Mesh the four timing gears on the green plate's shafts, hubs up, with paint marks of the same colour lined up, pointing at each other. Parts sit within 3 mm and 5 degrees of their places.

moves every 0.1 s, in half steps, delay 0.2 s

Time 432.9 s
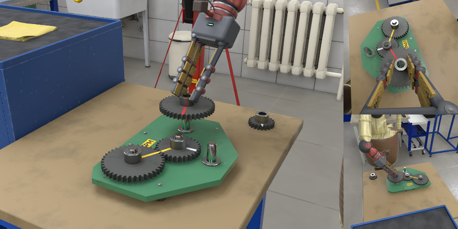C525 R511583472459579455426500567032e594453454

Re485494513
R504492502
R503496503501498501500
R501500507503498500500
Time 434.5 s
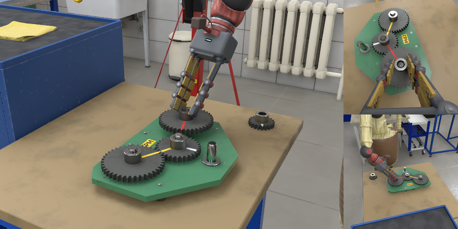C525 R511593473460580455425500566032e589458458

hold
hold
R503500500500500500512
hold
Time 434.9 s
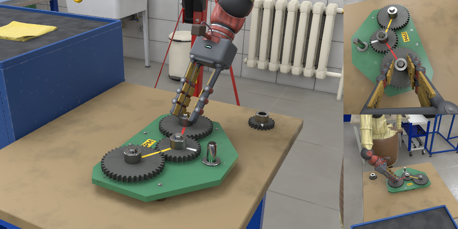C525 R511596473459580455425499566032e589460459

hold
hold
hold
hold
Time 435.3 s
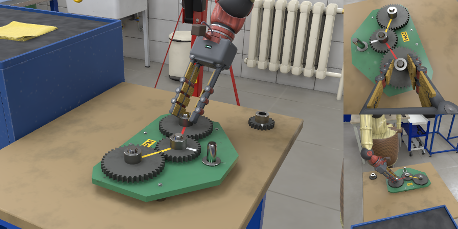C525 R510596473459580455425499567039e588460459

hold
hold
R510478502500502500511
R521460508
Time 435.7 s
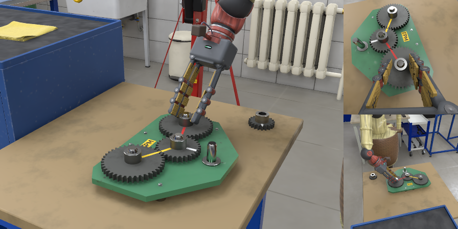C525 R511596473460580455425499566045e588460459

R548444521500504500500
R582448531501506499500
R605458542501508499500
R617474546499508499500
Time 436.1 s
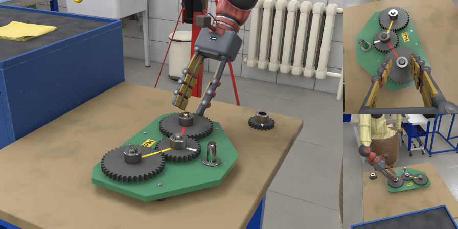C525 R515590475459580456427499568051e593455457

R621492550497508497500
R621504550500506497500
R615516547500506497500
R604526541500506497500
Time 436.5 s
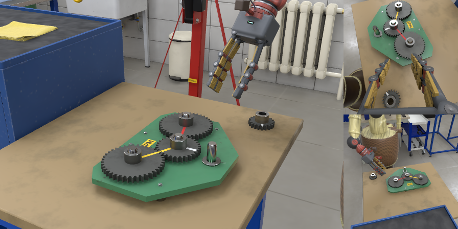C525 R537585484456580459431499572056e605448457

R574536528500506497500
R544538516
R519524507500502497500
hold
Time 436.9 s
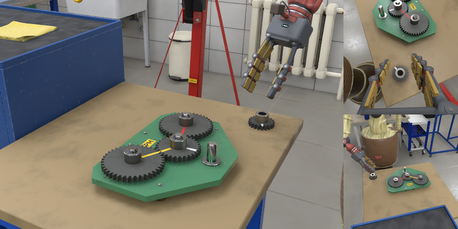C525 R557589492454580462435499576056e613450461

R501498499
hold
hold
hold
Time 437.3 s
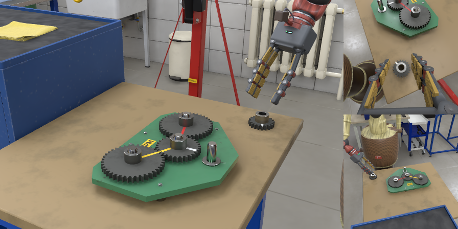C525 R559593494455581462435500576056e613451463

hold
R499498499
hold
R500498497
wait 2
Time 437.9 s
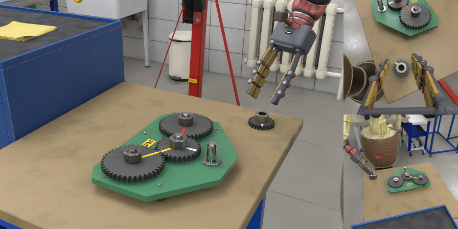C525 R559593493455581462435500576056e613452463

R503516500
R504534502500498500500
R504546502
R503540503
R501532499
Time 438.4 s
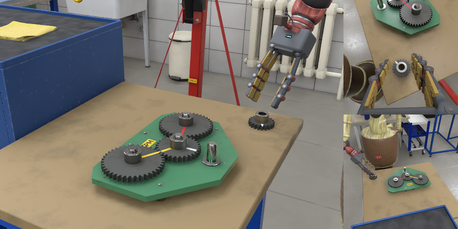C525 R559597493455581462435500576056e612454466

R503522497
hold
hold
hold
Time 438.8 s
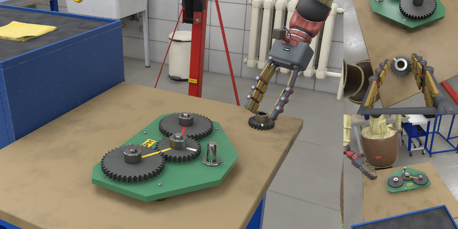C525 R560604494455581461435500576056e611459469

hold
R500498497501500499460
R500498497501500499460
R501498499500500500460
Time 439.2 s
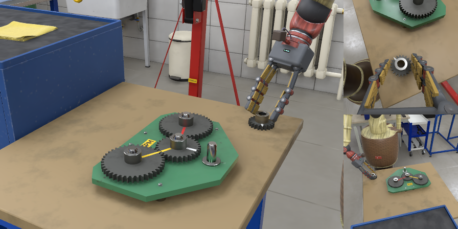C525 R560605494455581462435500576056e611459469

hold
R501496499500500500460
R501496499500500500460
R501496499500500500460
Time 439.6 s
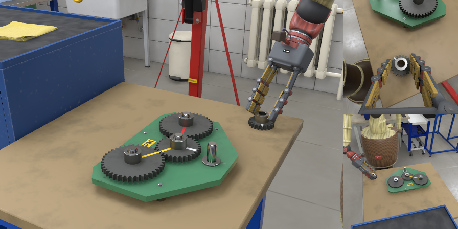C525 R560605494456581462435500576045e611459469

hold
hold
hold
R500494497500502500500
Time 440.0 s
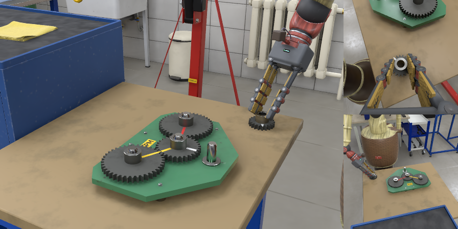C525 R560605494456581462435500576033e611459469

R499476496500508500500
R498454491500516500500
R490430480500530500500
R481416464501544499500
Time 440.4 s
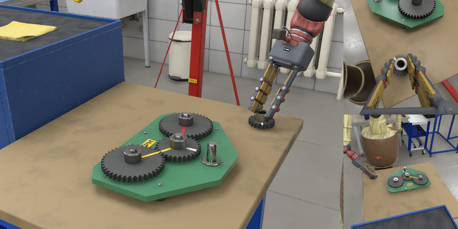C525 R559602494454581463438500578033e611458468

R469418447501554499500
R461430438500558497500
R455446430497560497500
R454456431499560496500
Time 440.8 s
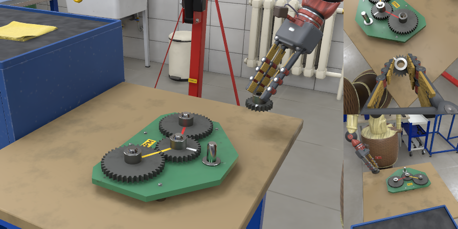C525 R555587486446582481466499594033e616444450

R458468433499558499500
R461474438499552499500
R463480441497548500500
R463484444497546500500
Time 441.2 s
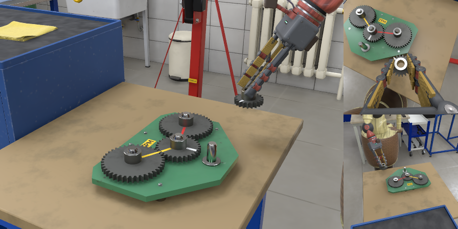C525 R545580472446584505508499600033e624436428

R466490444499546501500
R465490443499546501500
R466492442500546503500
R465494443500546503500e491532508
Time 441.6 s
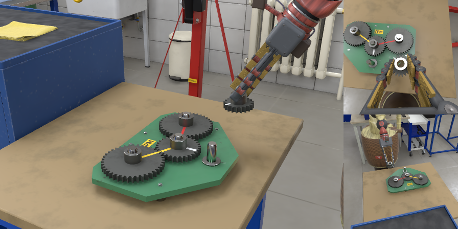C525 R537578460451584523541499591033e632437421

R467500446500544503500e460518509
R466504447501546504500e426506502
R465504446503548506500e408506491
R466510447503550506500e398514476
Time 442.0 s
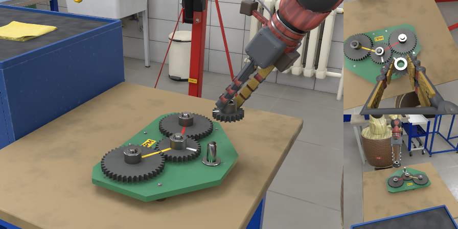C525 R530578449460583538568499573033e630443422

R469516450503552503500
R478520461501548501500
R489518475500536503500e425522476
R498512491500522503500
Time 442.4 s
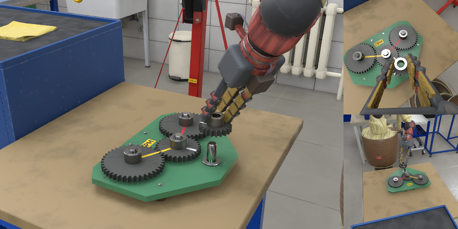C525 R523581438475581553590499544033e610445418

R501502499
hold
hold
hold
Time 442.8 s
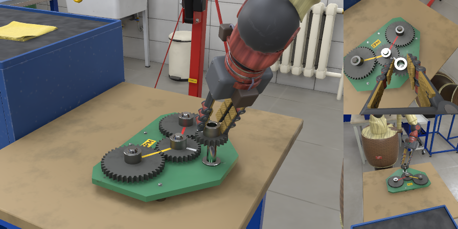C525 R522584436482581556595500531033e600448414

R504500496
R505502493
R506506495
R503508497
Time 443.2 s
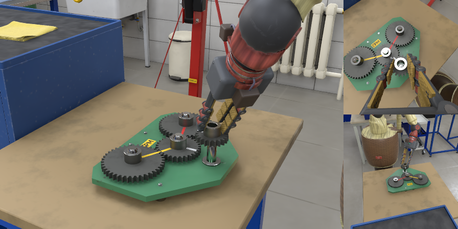C525 R522584436482581556595500531033e601448414

R503516500
R503520500
R503522500
R503522500
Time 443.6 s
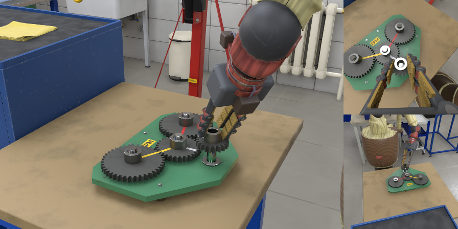C525 R522588435482581556595500531033e598451414

R503520500
R503520500
R503516500
R503514500500500500512
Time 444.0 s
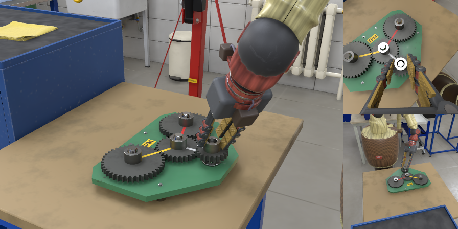C525 R522593435482581556595500531033e596453413

hold
hold
R503500500
hold
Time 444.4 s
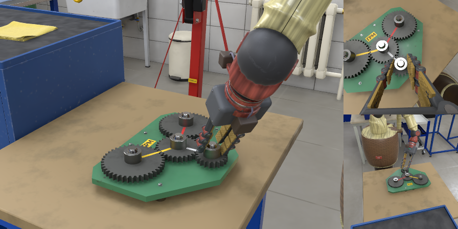C525 R522596435482581556595500531033e594454412

hold
hold
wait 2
R503496500
hold
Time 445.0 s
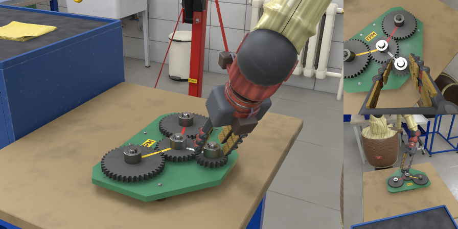C525 R522596435482581556595500531045e594455412

hold
R504478502501500501510
R504458499
R504432496
R506416492500500500540
R507400483500500500540
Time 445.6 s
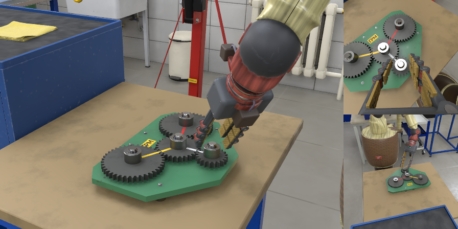C525 R522591435481581556595500531045e596452413

R511396474499502499540
R515404465500502497540
R515418463501502499536
R513442467
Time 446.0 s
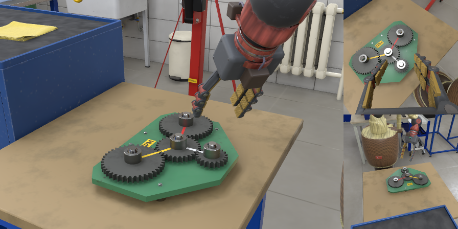C525 R524572431481581555595501531074e605441414

R510462475
R506482486
hold
Re470468487
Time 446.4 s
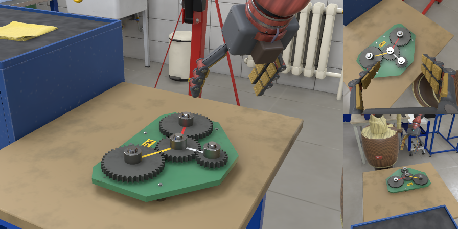C525 R526562425481581556595501531106e611435415

hold
hold
Re478476490
Re478476490
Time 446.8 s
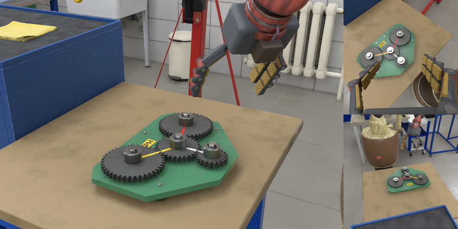C525 R526561425482581556595500531105e610434414

Re476476492
hold
hold
hold
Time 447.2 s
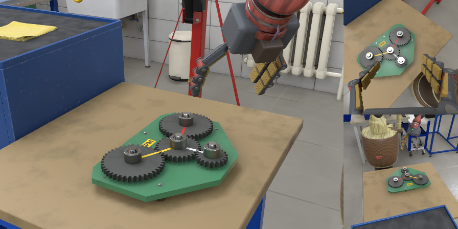C525 R526561425482581556595500531105e610434414

hold
hold
hold
hold
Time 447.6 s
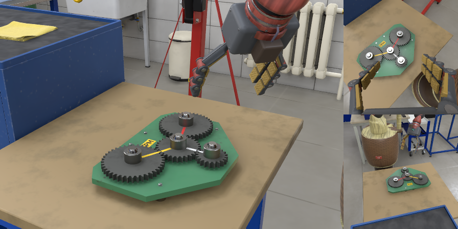C525 R526561425482581556595500531105e610434414

done
